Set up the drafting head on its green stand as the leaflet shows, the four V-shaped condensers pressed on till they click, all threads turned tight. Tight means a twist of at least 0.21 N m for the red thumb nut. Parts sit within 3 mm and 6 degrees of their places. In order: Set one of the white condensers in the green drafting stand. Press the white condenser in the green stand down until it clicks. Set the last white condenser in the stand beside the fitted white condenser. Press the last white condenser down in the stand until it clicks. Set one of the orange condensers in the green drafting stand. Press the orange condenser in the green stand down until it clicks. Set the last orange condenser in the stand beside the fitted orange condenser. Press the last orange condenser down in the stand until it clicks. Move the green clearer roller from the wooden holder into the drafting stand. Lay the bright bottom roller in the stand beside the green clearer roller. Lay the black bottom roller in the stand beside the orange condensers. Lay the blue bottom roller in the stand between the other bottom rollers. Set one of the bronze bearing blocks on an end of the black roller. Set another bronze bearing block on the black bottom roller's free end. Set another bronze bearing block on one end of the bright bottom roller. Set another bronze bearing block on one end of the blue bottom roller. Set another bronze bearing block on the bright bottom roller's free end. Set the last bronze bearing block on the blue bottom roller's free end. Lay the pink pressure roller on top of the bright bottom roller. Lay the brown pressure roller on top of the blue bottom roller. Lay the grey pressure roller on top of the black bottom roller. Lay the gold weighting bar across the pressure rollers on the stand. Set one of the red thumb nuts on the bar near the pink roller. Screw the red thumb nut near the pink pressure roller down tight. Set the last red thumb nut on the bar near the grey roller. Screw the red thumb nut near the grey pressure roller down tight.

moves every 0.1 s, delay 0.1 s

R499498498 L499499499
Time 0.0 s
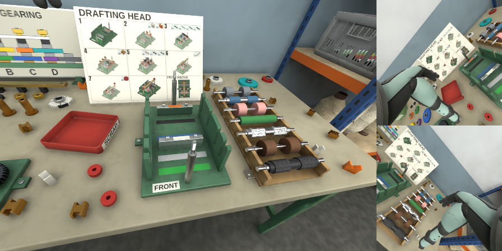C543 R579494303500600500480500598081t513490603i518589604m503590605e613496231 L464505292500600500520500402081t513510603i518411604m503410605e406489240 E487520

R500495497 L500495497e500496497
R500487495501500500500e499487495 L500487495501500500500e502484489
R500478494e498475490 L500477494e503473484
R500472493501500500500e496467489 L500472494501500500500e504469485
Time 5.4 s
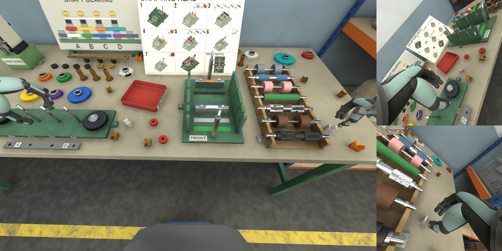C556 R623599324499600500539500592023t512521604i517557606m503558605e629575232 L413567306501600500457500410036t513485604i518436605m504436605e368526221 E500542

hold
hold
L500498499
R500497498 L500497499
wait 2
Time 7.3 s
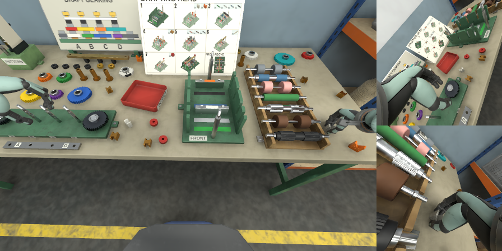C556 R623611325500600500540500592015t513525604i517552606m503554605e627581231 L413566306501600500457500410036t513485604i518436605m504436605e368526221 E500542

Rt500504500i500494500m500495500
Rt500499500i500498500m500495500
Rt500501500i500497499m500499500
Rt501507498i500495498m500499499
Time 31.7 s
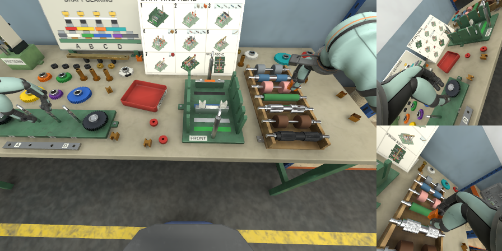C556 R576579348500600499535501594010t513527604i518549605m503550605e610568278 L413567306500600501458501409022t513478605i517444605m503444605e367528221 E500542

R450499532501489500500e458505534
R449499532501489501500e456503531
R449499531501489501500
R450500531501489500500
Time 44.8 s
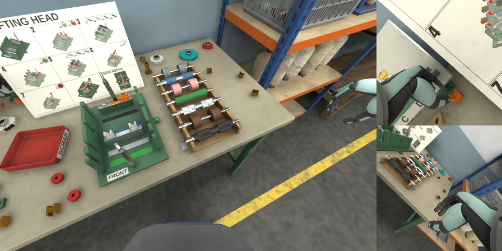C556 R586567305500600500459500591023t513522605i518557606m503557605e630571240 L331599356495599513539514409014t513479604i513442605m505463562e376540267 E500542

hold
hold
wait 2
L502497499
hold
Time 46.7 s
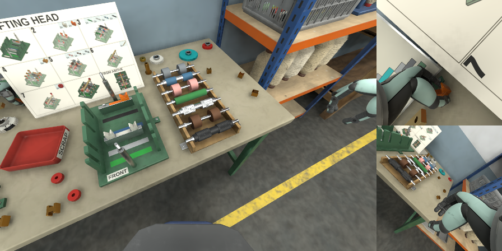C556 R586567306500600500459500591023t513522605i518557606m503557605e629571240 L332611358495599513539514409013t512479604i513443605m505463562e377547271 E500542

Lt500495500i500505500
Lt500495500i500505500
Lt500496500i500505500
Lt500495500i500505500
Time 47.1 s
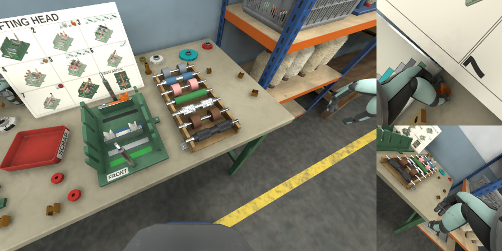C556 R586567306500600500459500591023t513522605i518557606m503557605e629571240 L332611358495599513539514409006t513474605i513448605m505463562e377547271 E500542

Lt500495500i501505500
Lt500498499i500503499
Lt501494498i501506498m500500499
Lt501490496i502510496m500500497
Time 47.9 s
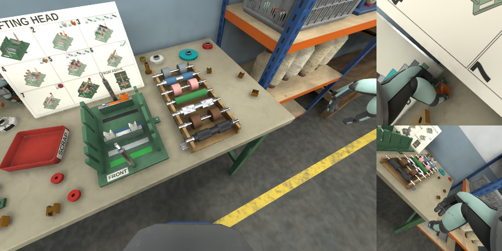C556 R586567305500600500459500591023t513522605i518557606m503557605e630571240 L332605357495599513539514409003t513473604i514451605m505463559e377543269 E500542

L503446496m500500497
L508446487
L515453475
L523468463m500500498
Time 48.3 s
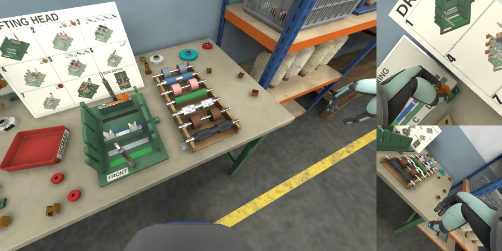C556 R586567305500600500459500591023t513522605i518557606m503557605e629571240 L335583352494599513539514409003t513473604i514451605m505463556e373529258 E500542

L530484455500499499500
L538494456
L545498464t502489497m500499498
L552499477499500499500
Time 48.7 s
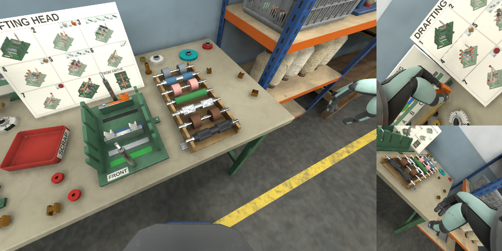C556 R586567306500600500459500591023t513522605i518557606m503557605e630571240 L351579335494599514540515410003t513473604i514451605m505463554e368524235 E500542

L557499488
L559499498499499499500
L559499506
L558499510
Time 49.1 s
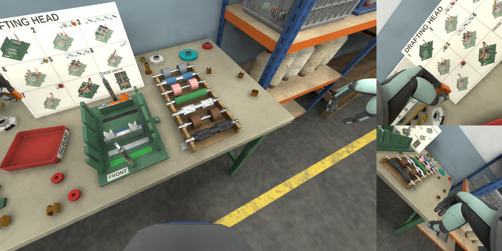C556 R586567306500600500459500591023t513522605i518557606m503557605e629571240 L376579334494599513542514410004t513473604i514451605m505462553e368523236 E500542

L558499511e507495533
L558499511e510493537
L557498511500500500500e514492541
L556501511
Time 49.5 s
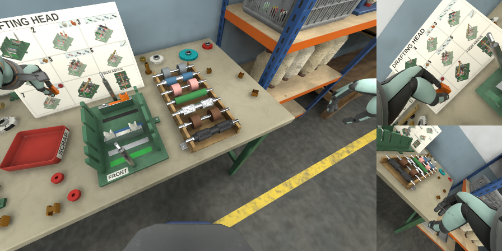C556 R586567306500600500459500591023t513522605i518557606m503557605e629571240 L401579339494599512541514410004t513473604i514451605m505462553e372521251 E500542

L555504510
L546517508
L535528506
L519531503
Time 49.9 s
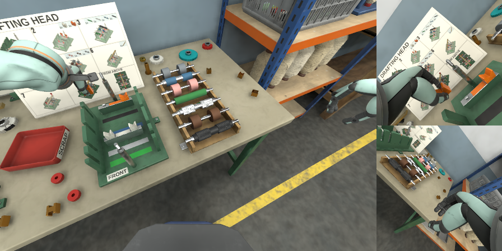C556 R586568306500600500459500591023t513522605i518557606m503557605e629571240 L421587343494599512541514410004t513473604i514451605m505462553e381521269 E500542

L505526500
L499514499
L499503498
hold
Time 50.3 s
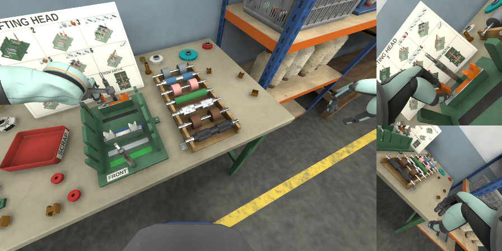C556 R586567305500600500459500591023t513522605i518557606m503557605e629571240 L423594343494599512541514410004t513473604i514451605m505462553e382524272 E500542

hold
L500499500500499500500
hold
L499500499499499499500
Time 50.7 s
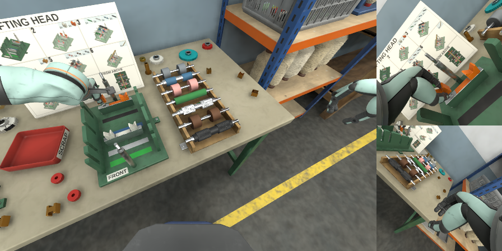C556 R586568306500600500459500591023t513522605i518557606m503557605e629571240 L423595343494599512542514410004t513473604i514451605m505462553e382524272 E500542

L499504500496497498500e506497506
L500507500495496499500e507499509
L500506500e503503506
L500505499e503501504
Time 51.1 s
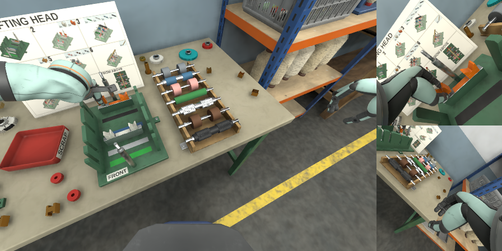C556 R586567305500600500459500591023t513522605i518557606m503557605e629571240 L423597343495600507546508412004t513473604i514451605m505462553e384524274 E500542

L499504499e502503504
L499504499e500504502
hold
hold
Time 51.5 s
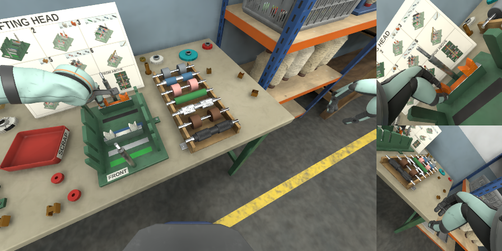C556 R586568306500600500459500591023t513522605i518557606m503557605e629571240 L423599343495600507546508412004t513473604i514451605m505462553e384525275 E500542

hold
Lt502491498i501507498
Lt500497499i500502499
Lt500501500i500499500
Lt500501500i500499500
Lt500502500i500498500
Lt500502500i500498500
Lt501504500i500495500m500500501
Lt500503500i499495500m500499503
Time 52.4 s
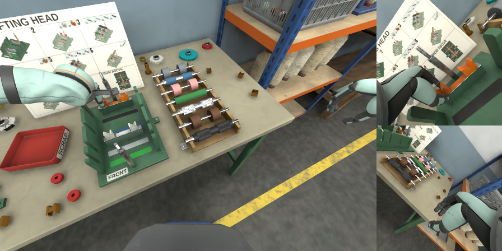C556 R586567306500600500459500591023t513522605i518557606m503557605e629571240 L423599343495600507546508412009t513476605i514447605m505462553e384525275 E500542

Lm500501505
Lm500500505
L499496499m500501506
L499486500499500499500
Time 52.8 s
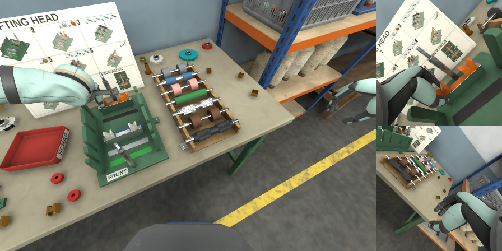C556 R586567305500600500459500591023t513522605i518557606m503557605e629571240 L423599343495600507546508412013t513478605i513443605m505463559e384525275 E500542

L499478501m500501503
L496487507496502497500
L494501511493504495500m500500501
L495507508
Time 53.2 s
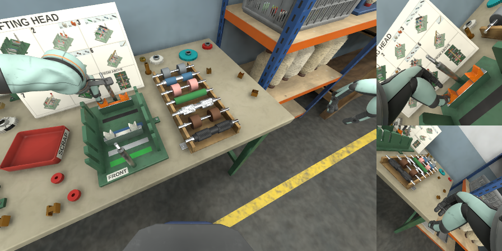C556 R586568306500600500459500591023t513522605i518557606m503557605e629571240 L422595346500600501543501410012t513478605i513443605m505464562e383523274 E500542

L498507502499501499500
L499508499t500498500
L499511500
L498513500t501498500
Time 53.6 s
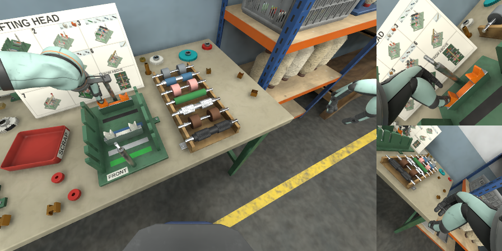C556 R586568306500600500459499591023t513522605i518557606m503557605e629572241 L421596348501600499543499409014t511480604i513443605m505463562e383524275 E500542

L497513500
hold
L497513500t503498500
hold
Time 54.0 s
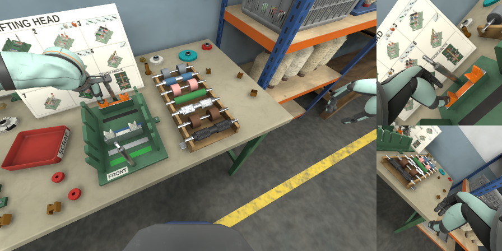C556 R586568306500600500459500591023t513522605i518557606m503557605e628572242 L421596348501600499542498409013t511479604i513443605m505463562e383524276 E500542

hold
L496507500t504505501i500493500
L496500500t504507501
L498488500t504507501i500494500
L500475498t503506501
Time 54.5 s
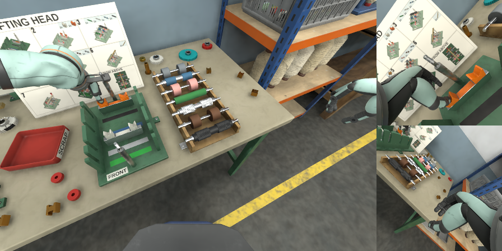C556 R586567306500600500458500591023t513522605i518557606m503557605e629571240 L421594347501600498543498410021t514484604i513437605m505463562e384523273 E500542

L501458496t500503500e500482491
L503447496t498500500
L513447499500500500500t497499500
L525455503498500500500
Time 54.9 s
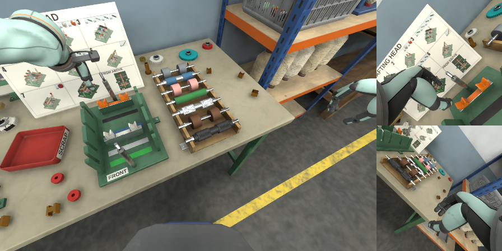C556 R586567306500600500458500591023t513522605i518557606m503557605e629571240 L424574347501600500543499409024t514486605i513436605m505463562e384516270 E500542

L539470507497500499500
L550485508497500499500
L555494507498500499500
L555497507498500499500
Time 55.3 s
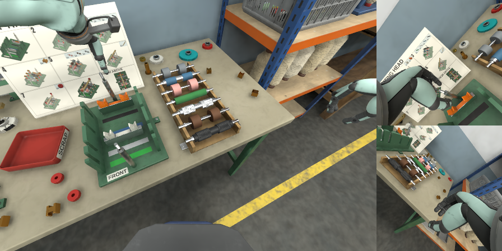C556 R586567305500600500459500591023t513522605i518557606m503557605e629571240 L444566350502600495543495410023t513486605i513436605m505463562e397510280 E500542

L554499507497500498500e544493526
L555499507497500498500
L555499507498500499500
L555500508498501498500
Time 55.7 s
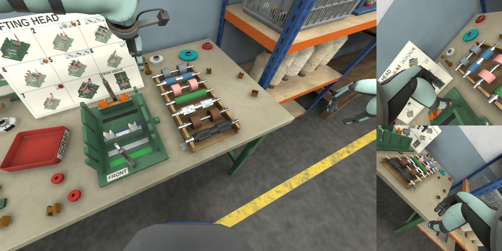C556 R586568306500600500459500591023t513522605i518557606m503557605e629571240 L469566354503599490543490410023t513486605i513436605m505463562e418508291 E500542

L554501508498501498500
L552503507498500498500
L549512506498500498500
L544524506498500498500
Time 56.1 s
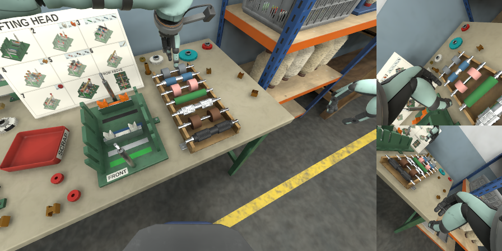C556 R586568305500600500459500591023t513522605i518557606m503557605e629571240 L493569357506599486542485411023t513486605i513436605m505463562e439512297 E500542

L527537504
L510545502
L500540501
L498528499
